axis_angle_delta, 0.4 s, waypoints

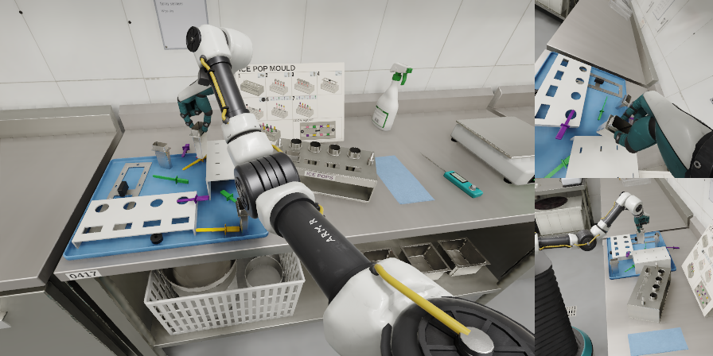R 668 -300 1123, 1 0 -100, 81 58 1, 10, tips 15 29 124, 15 62 125, 7 45 63, -10 42 56, -22 42 51. Base. Head -38 39. Camera 76 -57 1468, 59 -48 -65, -62 -78 2

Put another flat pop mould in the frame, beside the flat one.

position: -5.2 -7.6 0.3; rotation: 0.00 0.01 -1.00 25.3; gripper: 0.0; thumb: 0.1 1.0 -0.3; index: 0.2 -1.0 -0.3; middle: 0.0 0.0 0.0; ring: 0.0 0.0 0.0; little: 0.1 0.0 0.0
base: 0.0 0.0 0.0
